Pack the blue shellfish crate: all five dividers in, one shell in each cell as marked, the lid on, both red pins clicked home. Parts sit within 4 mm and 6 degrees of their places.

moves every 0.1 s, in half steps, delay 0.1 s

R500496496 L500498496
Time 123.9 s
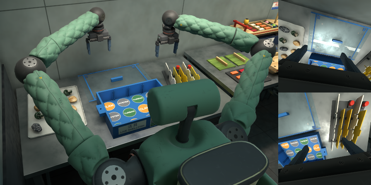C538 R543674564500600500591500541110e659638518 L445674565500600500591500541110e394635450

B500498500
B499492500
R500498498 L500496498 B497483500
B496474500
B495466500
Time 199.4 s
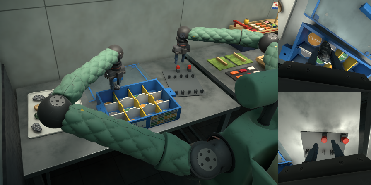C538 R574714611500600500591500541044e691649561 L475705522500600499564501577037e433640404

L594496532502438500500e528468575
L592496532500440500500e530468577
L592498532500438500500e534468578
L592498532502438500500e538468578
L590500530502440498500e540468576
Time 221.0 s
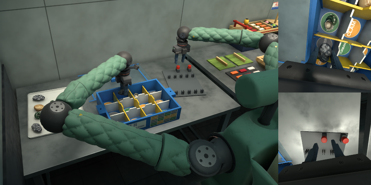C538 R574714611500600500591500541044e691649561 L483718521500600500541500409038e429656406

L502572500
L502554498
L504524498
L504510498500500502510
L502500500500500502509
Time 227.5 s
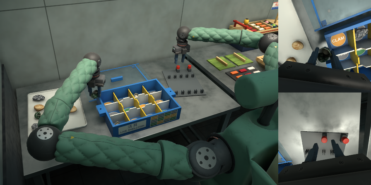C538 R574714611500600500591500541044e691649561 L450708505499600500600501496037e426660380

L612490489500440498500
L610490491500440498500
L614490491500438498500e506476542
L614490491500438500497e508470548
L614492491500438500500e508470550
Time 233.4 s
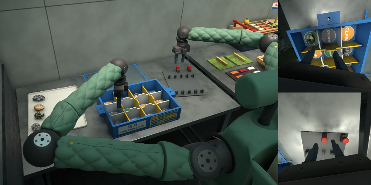C538 R574714611500600500591500541044e691649561 L473705486501600500495500600058e427660366

L391516479e500532460
L391516481500502502500e503522470
L389514481500502502500e501524474
L391516481500504502500e501522480
L391516481
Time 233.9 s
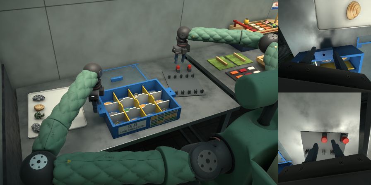C538 R574714611500600500591500541044e691649561 L446709481500600500497500600058e428667357

L391518481500504500500
L393516481
L391520481500502502500
L393522481500502502500
L395524481500502502500e498498508
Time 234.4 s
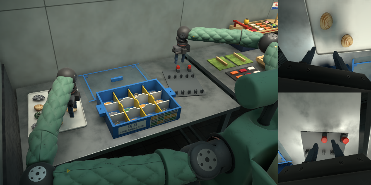C538 R574714611500600500591500541044e691649561 L415716476501600500500500600058e428673350

L417522486500502502500
L443518491
L472510495
L492502496
L502496500
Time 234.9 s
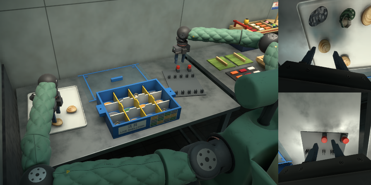C538 R574714611500600500591500541044e691649561 L398721474501600500501500600058e428674350

hold
hold
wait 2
L504494500
hold
hold
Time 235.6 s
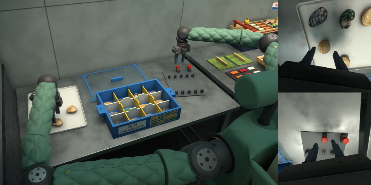C538 R574714611500600500591500541044e691649561 L398721474500600500501500600058e428674351

hold
L504520496
L504544494500498500496
L502550494
L502536498
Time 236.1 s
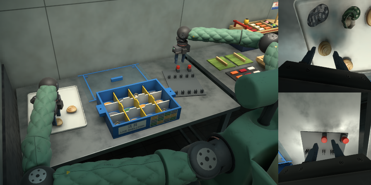C538 R574714611500600500591500541044e691649561 L398727473500600500500500600054e428675350

L504520500500500500496
L504508500
L504500500500500500496
hold
L502496500500500502496
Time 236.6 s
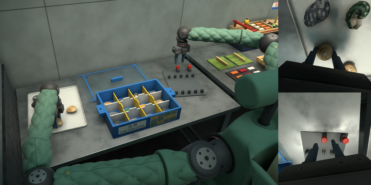C538 R574714611500600500591500541044e691649561 L398732473501600500500500600047e428676350

hold
hold
L504468500
L512442501500502500500
L534424508500516500500
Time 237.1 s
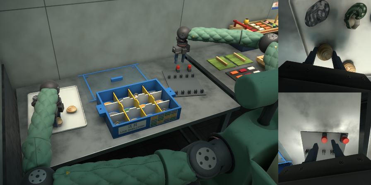C538 R574714611500600500591500541044e691649561 L398728474500600500500500600047e428676350

L559426515500534500500e497474522
L577434522500548500500e497468524
L583450524500558500500
L585464524500562498500
L585470526500564498500
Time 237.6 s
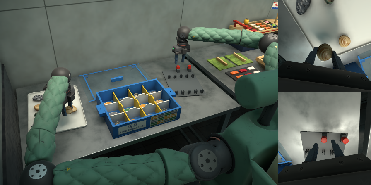C538 R574714611500600500591500541044e691649561 L417713479500600500542500591047e428670353

L589474526500564500500
L591478526500564500500
L591480526500564500500
L591482528500564498500e496468546
L591484528500562498500
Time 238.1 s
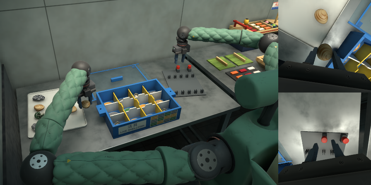C538 R574714611500600500591500541044e691649561 L440708486500600500585500553047e427666360

L591484528500562500500
L593488526500564500500
L593488526500564500500e499470558
L591490528500562500500e501464562
L595490528500564500500
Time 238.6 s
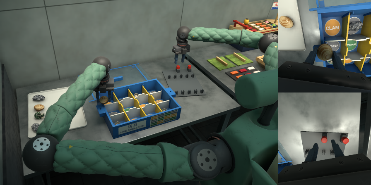C538 R574714611500600500591500541044e691649561 L463706493499600500600501500047e427658372

L595492528500564498500
L595494528500564498500
L594496530500562500500e506472578
L593498528500562500500e508472578
L595498528500564500500e510474582
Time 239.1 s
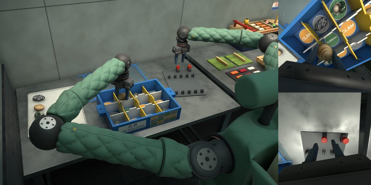C538 R574714611500600500591500541044e691649561 L484705500500600500587500451047e428653385

L595500528500564500500e512478584
L591502526500562500500e514480583
L587506526500558498500e516486583
L573510521500542498500e515490573
L559514515500524500500
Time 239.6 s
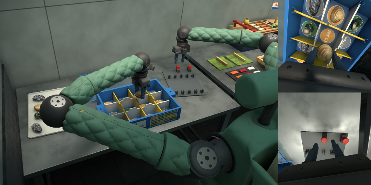C538 R574714611500600500591500541044e691649561 L509707507500600499547499412047e432646407

L534508508502510500500
hold
hold
hold
hold
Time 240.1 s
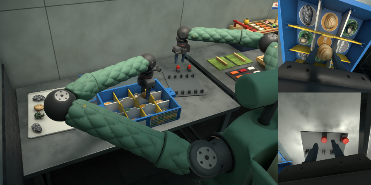C538 R574714611500600500591500541044e691649561 L513709508500600500543500410047e433646411

hold
L502522500500498500500
L502550500
L500578500e495532520
L502586500e497534524
L502576498e497532522
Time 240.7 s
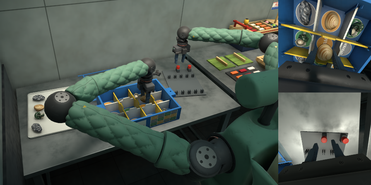C538 R574714611500600500591500541044e691649561 L512720509500600500543500410047e432651413

L502554498
L502526498
L502510498500500500510
L502500500500500500504
hold
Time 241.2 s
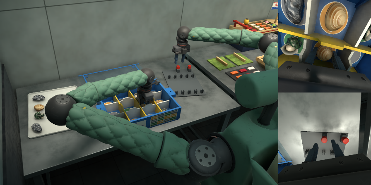C538 R574714611500600500591500541044e691649561 L513731508500600500543500410047e431654414

hold
L502498500500500500496
L502496498
L502496498
hold
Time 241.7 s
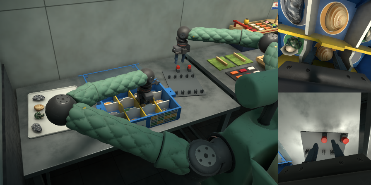C538 R574714611500600500591500541044e691649561 L513731508500600500543500410053e431654414

hold
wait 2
L502470498
L502440498
L502408500e508466498
L502392500e512458497
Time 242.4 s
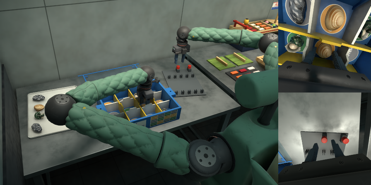C538 R574714611500600500591500541044e691649561 L513724508500600500543500410053e432651412

L504382500e512456497
L496388498500500502506e510464494
L458422496500502500500e501484476
L416458494500504500500
L390490493500508500500
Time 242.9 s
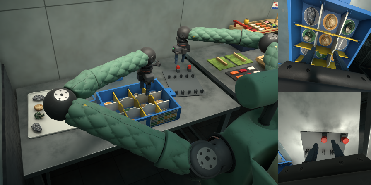C538 R574714611500600500591500541044e691649561 L510700508500600500543500410059e433643407

L383504491500512500500
L383508491500514500500e486536453
L385508491500514502500e488532457
L388508493500514502500e490530464
L386510493500514502500e492528468
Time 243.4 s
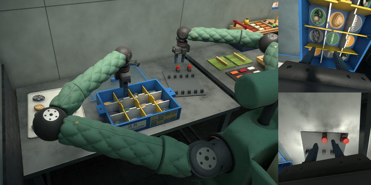C538 R574714611500600500591500541044e691649561 L477700507501600500532500405059e428654389

L388510493500514502500e495522474
L388510493500514502500
L388512493500514502500
L388514493500514502500
L388512493500514502500e498514494
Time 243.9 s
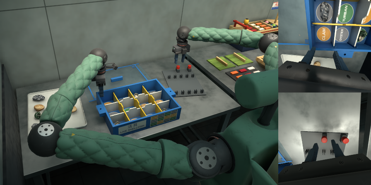C538 R574714611500600500591500541044e691649561 L447704505500600500520500402059e426660380

L388514493500514502500e498510498
L388514493500514502500e498510504
L388514493500514500500e498508508
L388514493500514500500
L388514495502514502500
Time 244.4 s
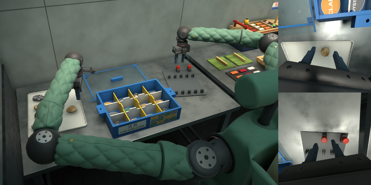C538 R574714611500600500591500541044e691649561 L417709504501600499507499400059e426663378

L388518495502514502500
L388518493500514502500e499504530
L390516493500514502500e500498538
L390516495500514502500
L390520495500514502500
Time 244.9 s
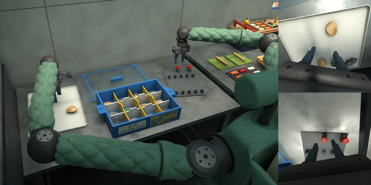C538 R574714611500600500591500541044e691649561 L387714503501600500495500400059e425664382

L398524497500514502500
L414524496
L438522497502504502500e500504550
L470510499
hold
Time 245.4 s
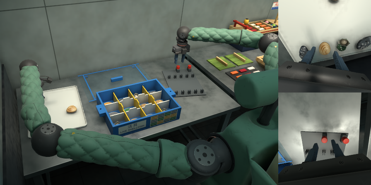C538 R574714611500600500591500541044e691649561 L365721502501600500486500401059e425666389

hold
L504496500500500502500
L504500500
L504520498500498500500
L506540496500496500496
